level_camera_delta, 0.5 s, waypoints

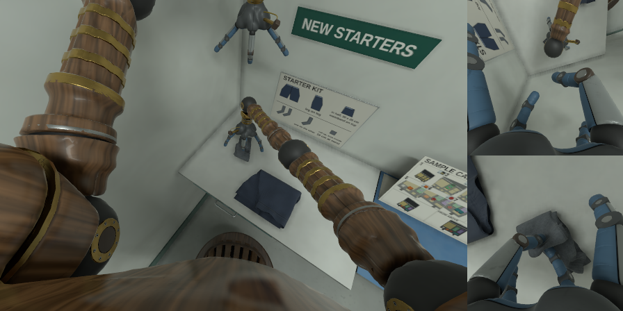R 62 883 605, -6 96 -29, 17 29 94, 5, tips 0 -12 180, 116 0 177, -5 13 176, -116 0 177. L 73 397 750, 0 100 0, -11 0 -99, 46, tips 0 32 179, 146 0 157, 0 -33 179, -146 0 158. Base. Head 10 58. Camera 1735, 0 85 52, 100 0 0

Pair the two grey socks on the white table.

R500499498500500500495t500530478i500500500m505464472r500500500 L500500500500500500501t500500500i500500500m500500500r500500500 B500500500 E499500
